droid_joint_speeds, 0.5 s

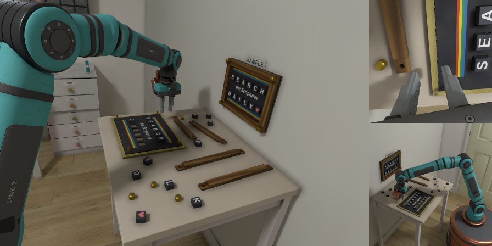R joints -53 21 86 0 73 -58, 538 636 837, -1 0 -100, -94 -35 1, 32. Camera 390 -291 1246, 22 87 -45, 97 -20 9

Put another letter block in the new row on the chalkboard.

[0.15, 0.30, -0.46, -0.01, 0.16, -0.36, 0.71]
